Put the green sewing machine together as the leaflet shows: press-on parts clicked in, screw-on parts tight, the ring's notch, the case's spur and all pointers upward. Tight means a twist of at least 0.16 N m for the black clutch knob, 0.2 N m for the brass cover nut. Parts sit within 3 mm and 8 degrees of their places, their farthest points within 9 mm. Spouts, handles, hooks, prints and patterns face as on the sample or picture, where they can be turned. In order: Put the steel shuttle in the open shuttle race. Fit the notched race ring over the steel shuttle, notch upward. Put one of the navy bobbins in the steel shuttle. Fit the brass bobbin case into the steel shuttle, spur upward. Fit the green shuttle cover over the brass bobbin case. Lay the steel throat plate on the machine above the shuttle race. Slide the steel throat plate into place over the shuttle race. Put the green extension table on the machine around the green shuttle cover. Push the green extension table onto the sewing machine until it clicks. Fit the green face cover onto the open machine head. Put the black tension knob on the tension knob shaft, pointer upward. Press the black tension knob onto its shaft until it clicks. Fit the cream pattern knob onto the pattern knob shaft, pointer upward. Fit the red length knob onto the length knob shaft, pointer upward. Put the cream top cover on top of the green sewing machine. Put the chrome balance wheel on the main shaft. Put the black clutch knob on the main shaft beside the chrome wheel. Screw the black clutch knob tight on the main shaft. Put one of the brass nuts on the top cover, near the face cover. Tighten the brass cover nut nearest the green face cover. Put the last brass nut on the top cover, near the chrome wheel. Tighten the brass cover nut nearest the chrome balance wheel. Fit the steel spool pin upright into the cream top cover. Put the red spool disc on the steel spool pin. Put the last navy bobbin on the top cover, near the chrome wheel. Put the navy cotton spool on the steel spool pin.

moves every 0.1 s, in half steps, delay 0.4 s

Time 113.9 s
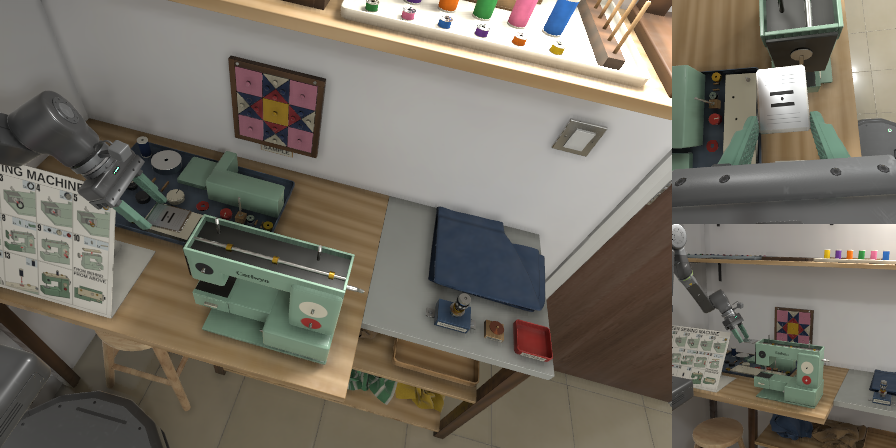C551 R430665379554584494478507403055e366546335

R499500498
hold
hold
hold
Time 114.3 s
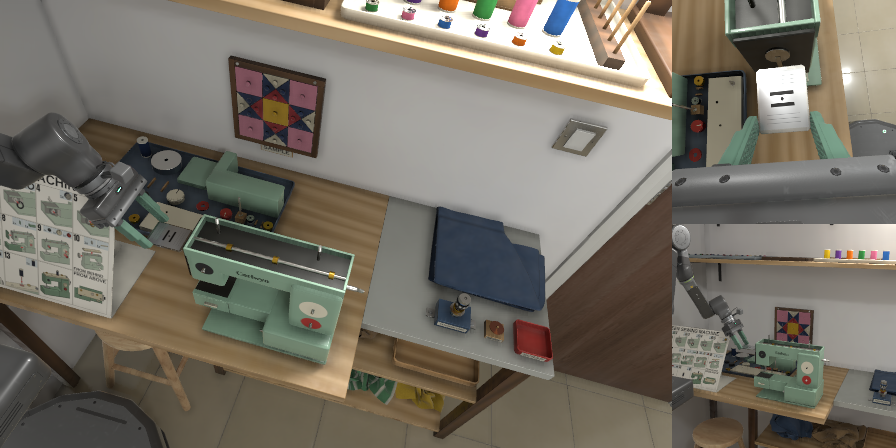C551 R431671375553584492476506403055e369547338

hold
hold
R498498501
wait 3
R499504498501500502500
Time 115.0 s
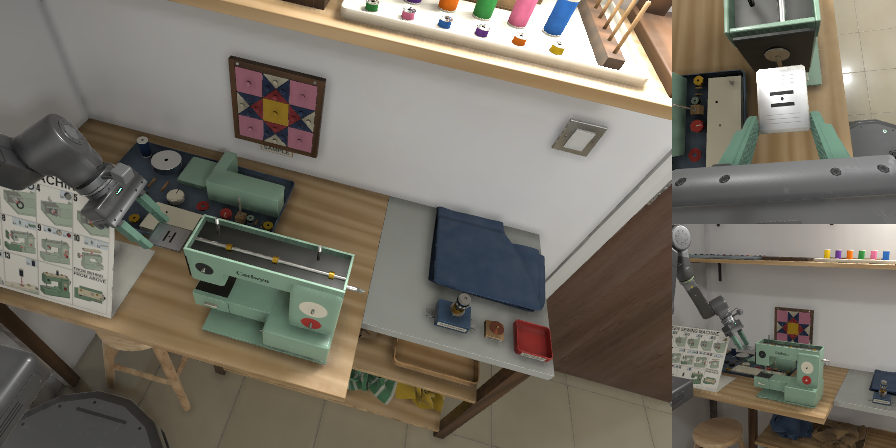C551 R431671375553584492476506403055e369547338

R499512498502500506500
R499530498505500516500
R500548497507500522500
R502558496508500524500
R500562497506500521500
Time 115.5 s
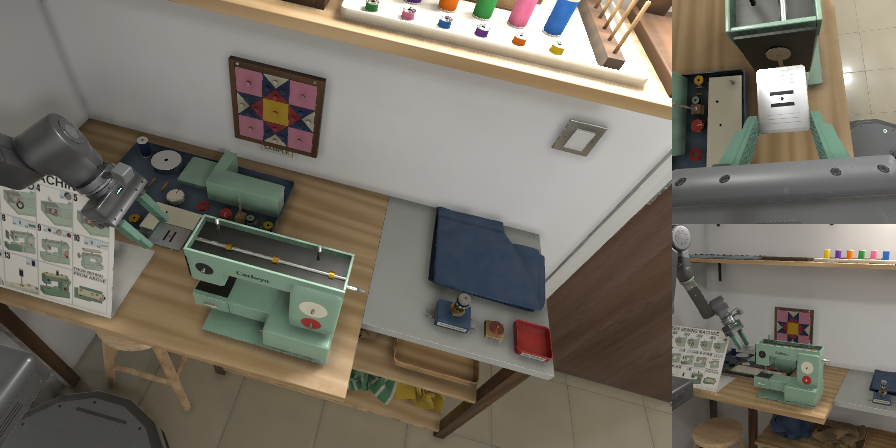C551 R431672375553584492476506403055e369548338

R500562497504500515500
R500560497503500510500
R500554497502500506500
R502544499501500504500
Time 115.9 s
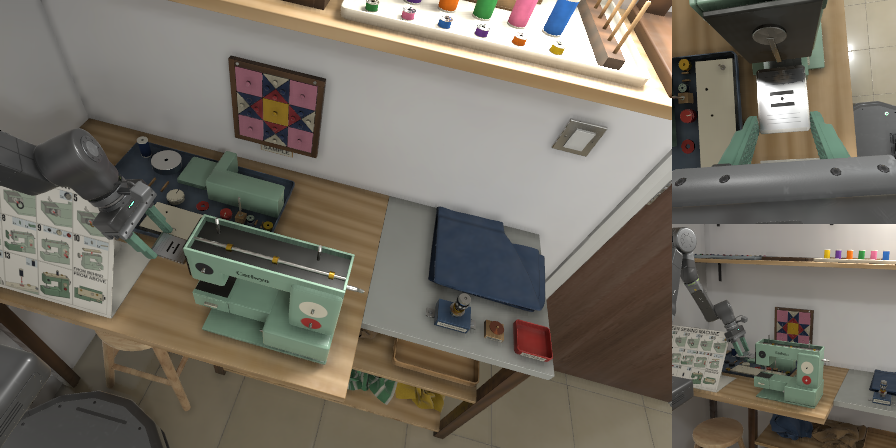C551 R431681374540592496475507403055e375550342

R499528498
R499514498501500502500
hold
hold
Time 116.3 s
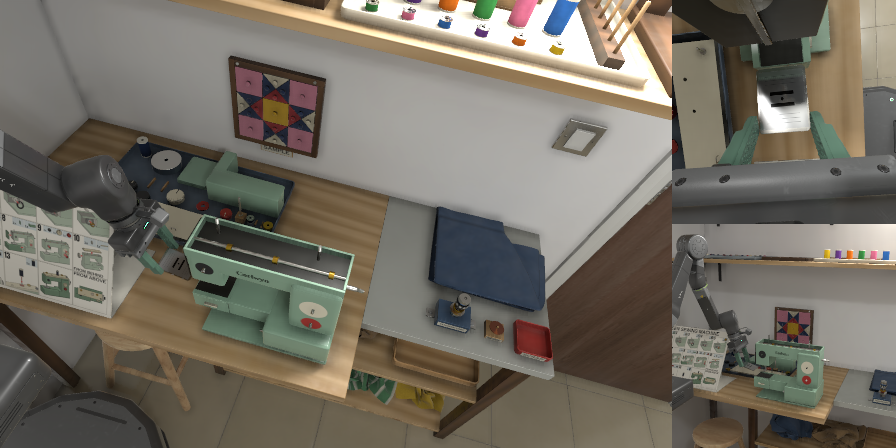C551 R432696374531595498475506403055e385558352

hold
R500498500
R504496499
R508496497499500498500
